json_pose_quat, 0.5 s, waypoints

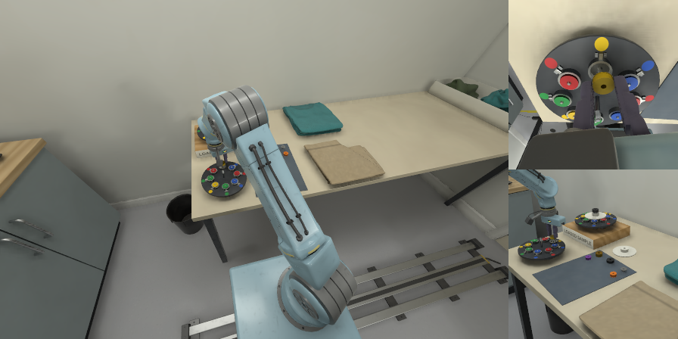R 589 192 78, 0 0 -100, 25 -97 0, 23. Camera 17 167 638, 65 -15 -74, -23 -97 0
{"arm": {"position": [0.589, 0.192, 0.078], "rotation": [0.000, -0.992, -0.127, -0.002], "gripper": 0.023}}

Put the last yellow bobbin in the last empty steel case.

{"arm": {"position": [0.589, 0.195, 0.071], "rotation": [0.001, -0.992, -0.127, -0.002], "gripper": 0.000}}
